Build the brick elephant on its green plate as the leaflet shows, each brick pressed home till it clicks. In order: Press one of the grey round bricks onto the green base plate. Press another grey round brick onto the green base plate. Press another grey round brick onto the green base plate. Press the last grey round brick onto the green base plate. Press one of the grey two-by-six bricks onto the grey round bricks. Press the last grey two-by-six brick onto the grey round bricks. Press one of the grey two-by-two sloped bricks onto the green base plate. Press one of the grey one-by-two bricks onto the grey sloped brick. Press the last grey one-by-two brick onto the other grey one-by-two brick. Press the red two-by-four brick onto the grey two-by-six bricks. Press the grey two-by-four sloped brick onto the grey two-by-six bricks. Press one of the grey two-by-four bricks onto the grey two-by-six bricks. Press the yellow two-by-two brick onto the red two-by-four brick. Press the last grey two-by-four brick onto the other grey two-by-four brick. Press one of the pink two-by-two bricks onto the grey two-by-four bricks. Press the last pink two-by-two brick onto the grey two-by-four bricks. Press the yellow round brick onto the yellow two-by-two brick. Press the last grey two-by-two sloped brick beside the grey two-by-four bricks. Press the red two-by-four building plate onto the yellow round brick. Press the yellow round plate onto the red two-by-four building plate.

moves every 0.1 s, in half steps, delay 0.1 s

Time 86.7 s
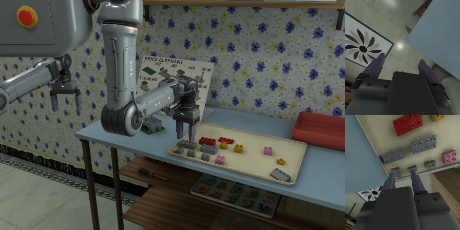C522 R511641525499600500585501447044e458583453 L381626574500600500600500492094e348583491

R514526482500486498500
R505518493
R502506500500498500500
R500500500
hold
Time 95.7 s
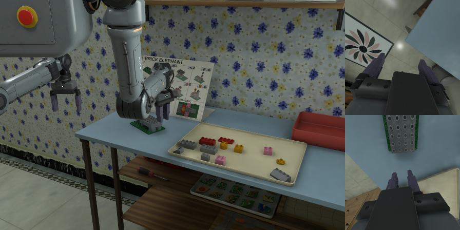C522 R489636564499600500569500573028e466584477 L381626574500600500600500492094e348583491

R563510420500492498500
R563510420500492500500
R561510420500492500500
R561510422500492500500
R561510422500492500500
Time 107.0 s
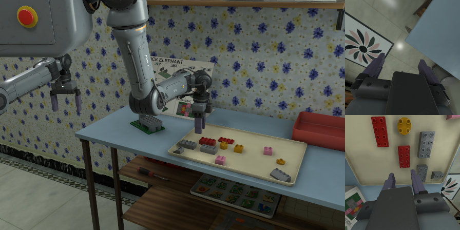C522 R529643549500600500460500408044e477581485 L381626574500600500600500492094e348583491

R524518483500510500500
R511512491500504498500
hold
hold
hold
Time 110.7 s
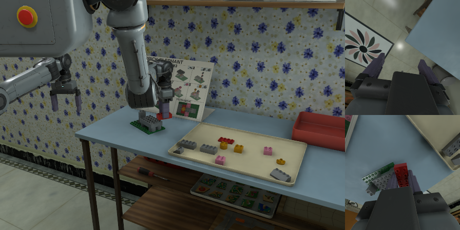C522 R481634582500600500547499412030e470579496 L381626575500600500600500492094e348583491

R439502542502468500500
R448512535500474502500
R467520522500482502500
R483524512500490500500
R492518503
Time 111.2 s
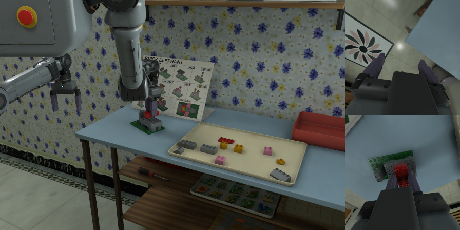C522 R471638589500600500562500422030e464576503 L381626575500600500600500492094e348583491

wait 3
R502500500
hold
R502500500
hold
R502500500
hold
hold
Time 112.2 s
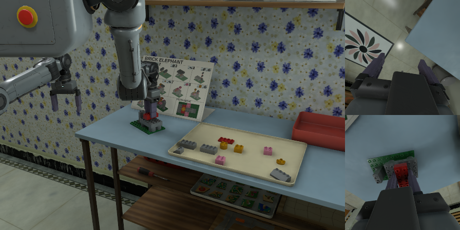C522 R471639589500600500562500422030e463576503 L381626575500600500600500492094e348583491

R500504502
R500510502
R498510502
R498508500
R500506500
R500508500
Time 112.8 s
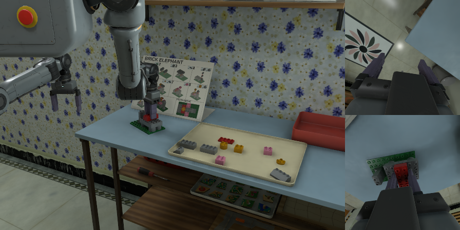C522 R471641590500600500562500422030e462576503 L381626575500600500600500492094e348583491

R500514498
R499520494
R499528490
R499536488
hold
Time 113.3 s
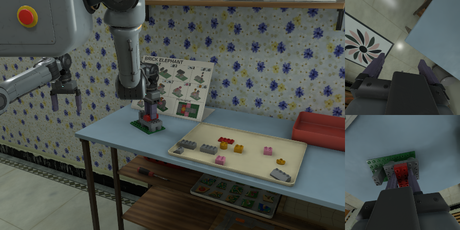C522 R471641590500600500562500422030e462575503 L381626575500600500600500492094e348583491

hold
R501518494
R502502498
R502492500
R502488500
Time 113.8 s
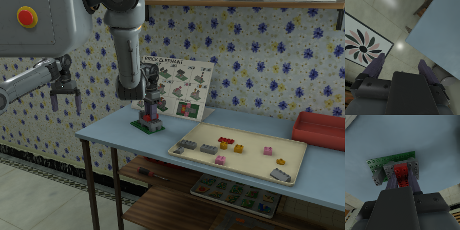C522 R471641590500600500562500422030e463576503 L381626574500600500600500492094e348583491

R500490502
hold
hold
hold
R500502500
R498506498
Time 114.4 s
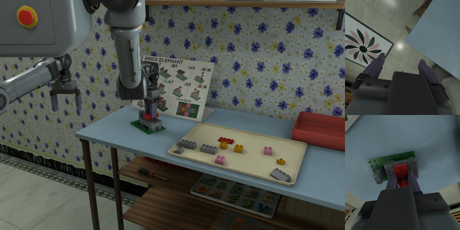C522 R471640590500600500562500422030e463576503 L381625575500600500600500492094e348583491

R498508498
R500510500
R500508500
R500506500
R500512498
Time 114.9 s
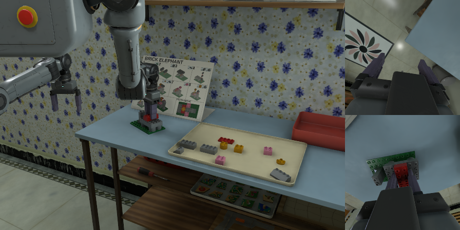C522 R471641590500600500562500422030e462576503 L381626575500600500600500492094e348583491

R499520494500500500500
R499528492
R499534488
R499536488
hold
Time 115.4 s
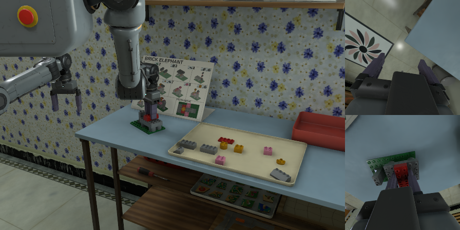C522 R471641590500600500562500422030e462576503 L381626575500600500600500492094e348583491

hold
R501518494
R502502498
R502492500
R502488500
R500490502
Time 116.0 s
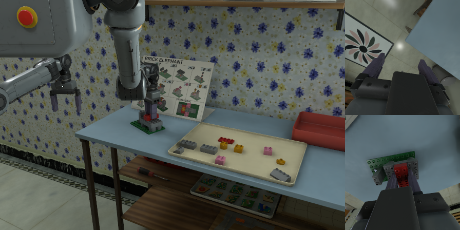C522 R472640590500600500562500422030e463576503 L381625575500600500600500492094e348583491

hold
hold
hold
R500502500
R498506498
R498508498
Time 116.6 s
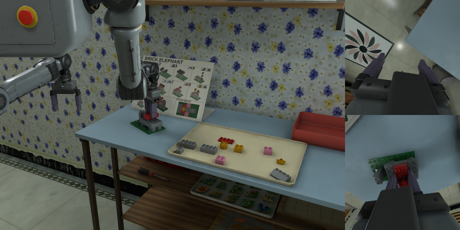C522 R471640590500600500562500422030e463576503 L381625575500600500600500492094e348583491

R500510498
R500508500
R500508500
R500512498
R499520494
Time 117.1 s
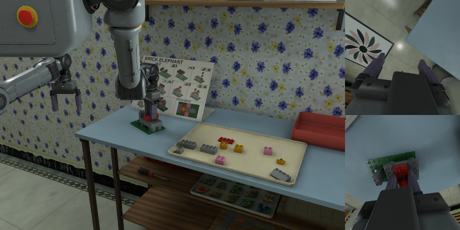C522 R471641590500600501562500422030e462576503 L381625575500600500600500492094e348583491

R499528490
R499534488
R499536488
hold
hold
R499518494
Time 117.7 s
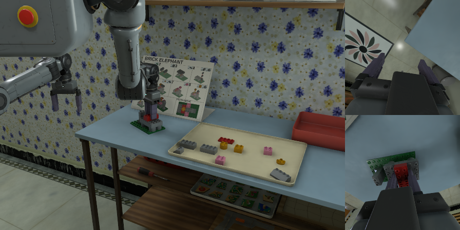C522 R471641590500600501562501422030e462576503 L381626575500600500600500492094e348583491

R502502498
R502492500
R502488500
R500490502
R500496500
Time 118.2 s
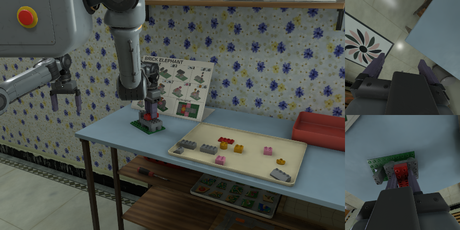C522 R472640590500600500562500422030e463576503 L381625575500600500600500492094e348583491

hold
hold
R498504500
R496508500
R498508500
R500508500
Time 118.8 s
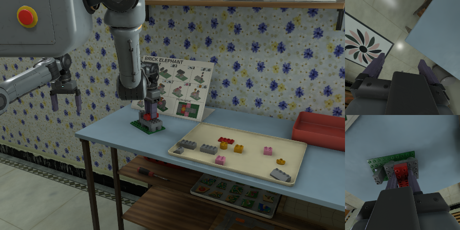C522 R471640590500600500562500422030e463576503 L381625575500600500600500492094e348583491

R500508500
R500508498
R500512496
R499518494
R499528490
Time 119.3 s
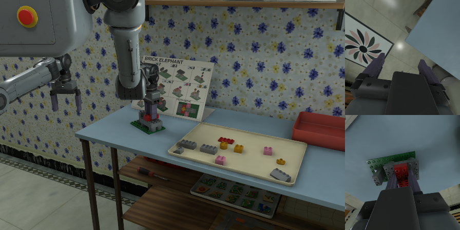C522 R471641590500600500562500422030e462575503 L381625575500600500600500492094e348583491

R499534488
R499536488
hold
hold
R501518494
R502502498
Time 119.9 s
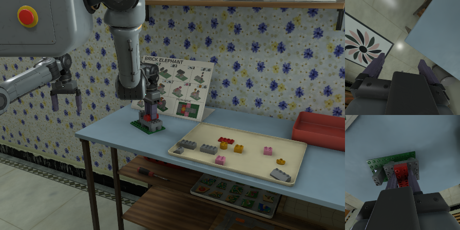C522 R471641590500600500562500422030e462576503 L381626575500600500600500492094e348583491

R502492500
R502488500
R500490502
hold
hold
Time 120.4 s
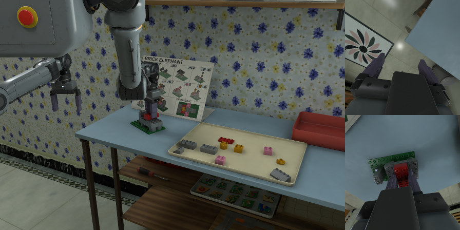C522 R472639590500600500562500422030e463576503 L381625575500600500600500492094e348583491

hold
R500504500
R498508498
R498508498
hold
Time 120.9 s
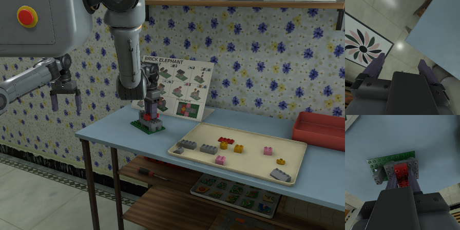C522 R471641590500600500562500422030e463576503 L381625575500600500600500492094e348583491

R500502500
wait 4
R498500500
hold
hold
hold
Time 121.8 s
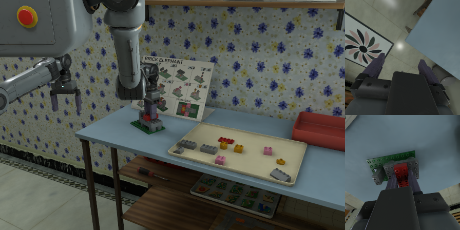C522 R471641590500600500562500422030e462576503 L381626575500600500600500492094e348583491

R500502500
R500504500
R500506500
R500506500
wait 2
R500512498
R500518496
R499524492
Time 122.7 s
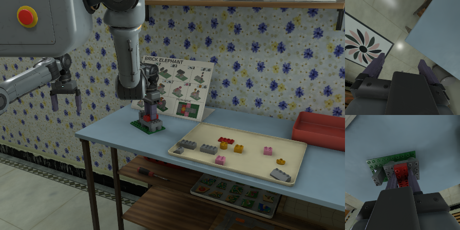C522 R471642590500600500562500422030e462575503 L381626575500600500600500492094e348583491

R499532490
hold
hold
hold
R499516494
R500504498498500500510
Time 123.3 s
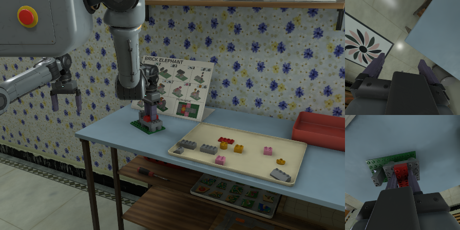C522 R471642590500600500562500422030e462576503 L381626575500600500600500492094e348583491

R500502500
hold
hold
hold
hold
R500478500
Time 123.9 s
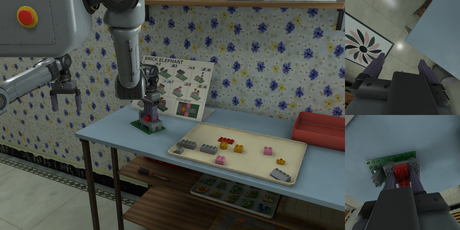C522 R471643590500600500562500422040e462575504 L381625575500600500600500492094e348583491

R504456498500500500536
R516450486
R533458470500502500500
R552474449
R567488437500502500500
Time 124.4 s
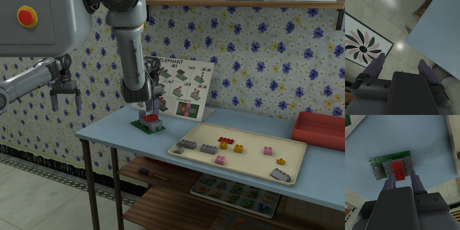C522 R476632585500600500562500421057e470578496 L381625575500600500600500492094e348583491

R576500430
R578506428500504500500
R580510428
R580510428498502500500
R580510428498502500500
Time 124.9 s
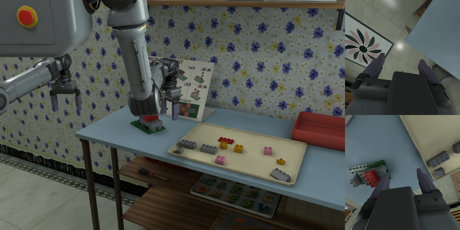C522 R499633563500600500560500420076e476583479 L381626574500600500600500492094e348583491

R578508430500504500500e509506457
R578510428
R580510428500502498500
R580510428500502498500
R578510430498504500500
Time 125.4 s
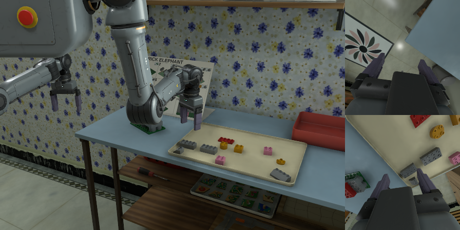C522 R519635545500600501558500418076e475584469 L381626574500600500600500492094e348583491

R578508430
R580508428500502500500
R578510428500504498500
R576510428
R580508430500502498500
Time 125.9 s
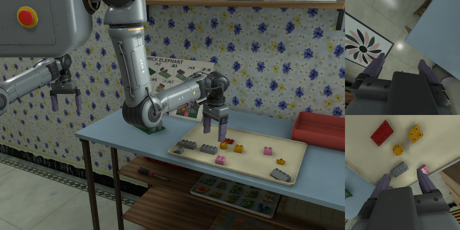C522 R543638523500600500555500417076e475584468 L381626575500600500600500492094e348583491

R580508430500502500500
R578508428500504500500
R580508428
R580508428498502498500
R580508430498504498500
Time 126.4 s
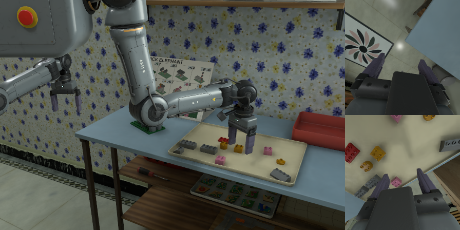C522 R563640505500600500553501415076e482583471 L381626575500600500600500492094e348583491

R580508428
R576508430500502500500
R569510437500502500500
R560514446
R542516463500502498500
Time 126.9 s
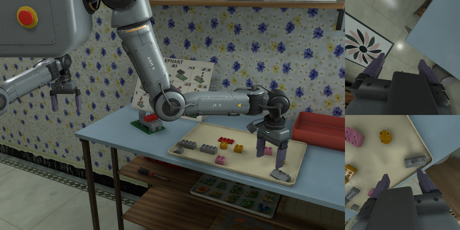C522 R583642486499600500551500414076e497578473 L381626574500600500600500492094e348583491

R523516477
R511512489
hold
hold
hold
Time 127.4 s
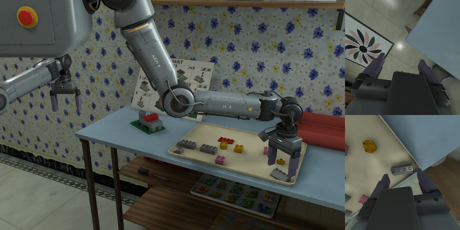C522 R588645482500600500551500414076e500577473 L381626575500600500600500492094e348583491

R500510502
R500520502
R500522502
R500518500
R500514500
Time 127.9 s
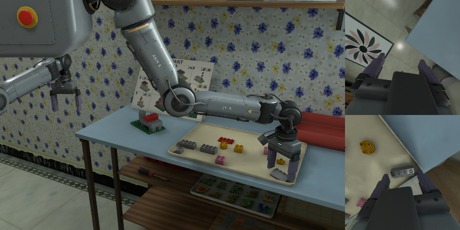C522 R588650482500600500551500414076e500576474 L381626575500600500600500492094e348583491

R502508500
hold
hold
R500502500500500500460
R498502500500500500460
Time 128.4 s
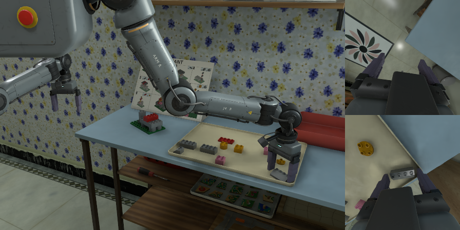C522 R588651482500600500551500414076e501576475 L381626575500600500600500492094e348583491

R500500500500500500460
hold
R500500498500500500460
R500500500500500500490
R500500500500500500490
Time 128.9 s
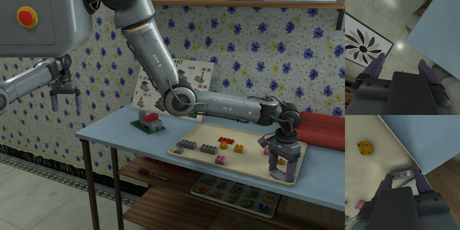C522 R588651482500600500551500414062e501576475 L381626575500600500600500492094e348583491

R500500500500500500490
hold
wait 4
R498480502
R497460504500498500500
R486452514500492500500
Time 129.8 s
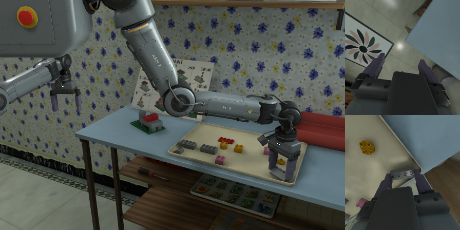C522 R588645483501600500552500415062e500577474 L381626575500600500600500492094e348583491

R469454528500486502500
R447464545500478502500
R433476559500472500500
R426488568500468500500
R424494568500466502500
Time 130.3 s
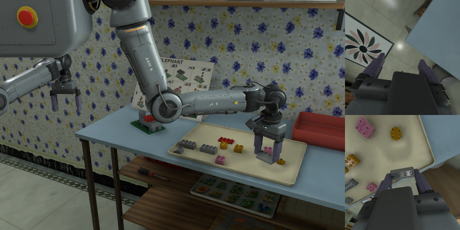C522 R571638497500600500571499430062e487582471 L381626575500600500600500492094e348583491

R426494568500466502500
R426494568500468500500
R424496568502468500500
R424496566502468502500
R426496566500468502500
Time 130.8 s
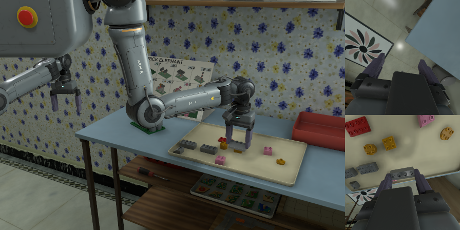C522 R550636516500600500590500455062e474584469 L381626575500600500600500492094e348583491

R426494568500466500500
R424494568500466500500
R424496568500468502500
R426496568500468502500
R426494568502468500500
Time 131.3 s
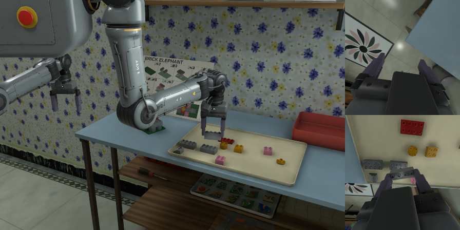C522 R531635533500600499599500483062e470584467 L381626575500600500600500492094e348583491

R426494568502466500500
R426494568500466502500
R426494568500468502500
R426494568500468500500
R424494566500468500500
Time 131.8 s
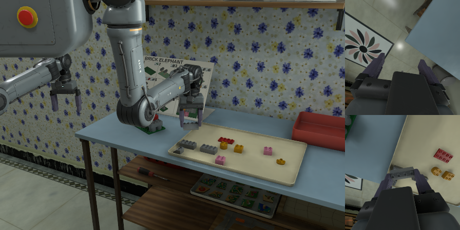C522 R508633554500600499598500518062e470584471 L381626575500600500600500492094e348583491

R426494568500468500500
R426494570500466502500
R426494570502466502500
R424496566502468500500
R427496563500468500500
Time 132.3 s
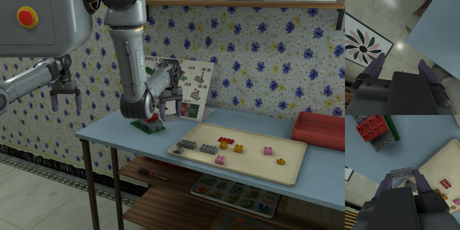C522 R490632571501600500589500545062e470583483 L381626575500600500600500492094e348583491

R437498558500472502500
R446502551500476502500
R460510533500484500500
R474514519502490500500
R489510509
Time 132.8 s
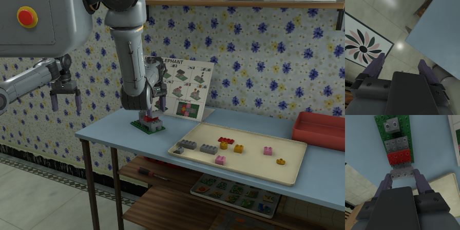C522 R477633583500600500579500562062e468580492 L381626575500600500600500492094e348583491

R498502502500498500500
hold
hold
R500512500
R500524502
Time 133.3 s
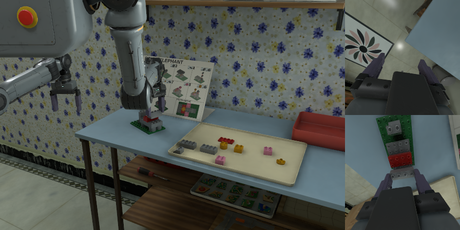C522 R476636583500600500578500562062e468580493 L381626575500600500600500492094e348583491

R498526502
R498518502
R498512502
hold
R500502500
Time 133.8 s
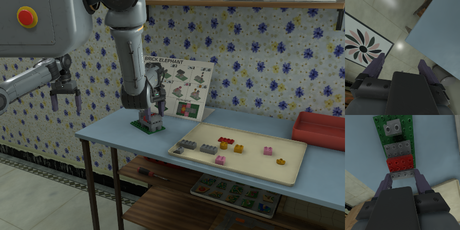C522 R476639583500600500578500562062e468580493 L381626575500600500600500492094e348583491

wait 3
R500502500
R500504500
R500506500
R500506500
R500512498
R500518496
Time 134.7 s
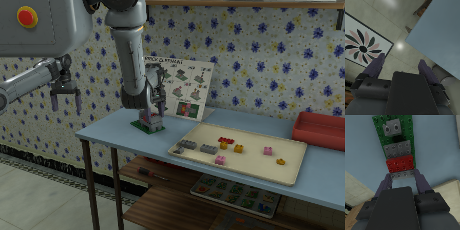C522 R476640584500600500578500562062e468580493 L381626575500600500600500492094e348583491

R499526494
R499532492
R499528492
hold
R499528492
hold
R499526492
R500516496
R500504498498500500510
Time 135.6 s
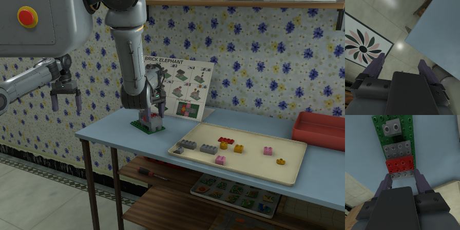C522 R476641584500600500578500562062e468580493 L381626575500600500600500492094e348583491

R500502500
hold
hold
hold
hold
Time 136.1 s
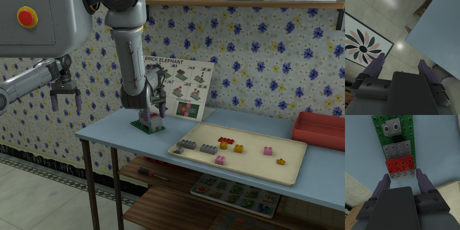C522 R476641584500600500578500562072e468580494 L381625575500600500600500492094e348583491

hold
hold
R501482496500502500500
R507464491500504500504
R520464481500512500500
R534472469500522500500
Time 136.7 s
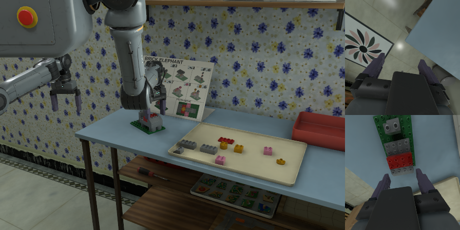C522 R478635581500600500581500559072e468581491 L381625575500600500600500492094e348583491

R547486456500528500500
R554498449500532500500
R558506446500534500500
R560510446500536498500
R560512446500536498500
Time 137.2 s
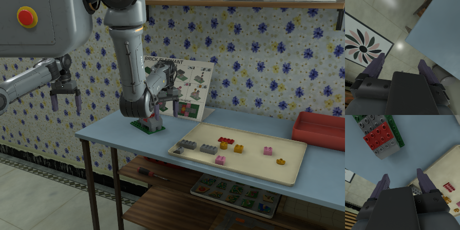C522 R494635566500600500596500528076e469583480 L381626575500600500600500492094e348583491

R558512444500536500500
R556512445498534500500
R558512446498534500500
R558512446500536500500
R558512444500536500500
